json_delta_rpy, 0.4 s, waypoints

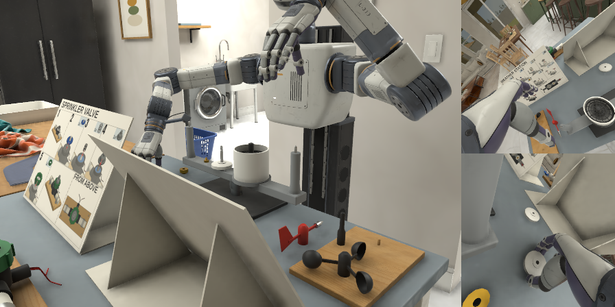R 576 -167 16, 1 0 -100, 86 50 1, 52, tips 15 14 124, 24 81 125, 6 81 125, -10 40 61, -21 39 55. L 502 291 347, 0 0 -100, -100 0 0, 96, tips 15 12 123, 21 -106 124, 4 -106 125, -13 -107 122, -28 -104 102. Camera 1124 820 417, -63 -72 -29, -74 67 -3

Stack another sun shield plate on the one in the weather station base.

{"right": {"position": {"x": -1.5, "y": 4.8, "z": 64.2}, "grip": 0.39, "thumb": {"thumb_x": 0.9, "thumb_y": 12.1, "thumb_z": -1.6}, "index": {"index_x": -0.7, "index_y": -5.5, "index_z": -0.6}, "middle": {"middle_x": 0.0, "middle_y": -7.1, "middle_z": -1.4}, "ring": {"ring_x": 0.0, "ring_y": 0.5, "ring_z": -2.7}, "little": {"little_x": 0.1, "little_y": 0.5, "little_z": -2.0}}, "left": {"position": {"x": -0.2, "y": 0.1, "z": 0.1}}}
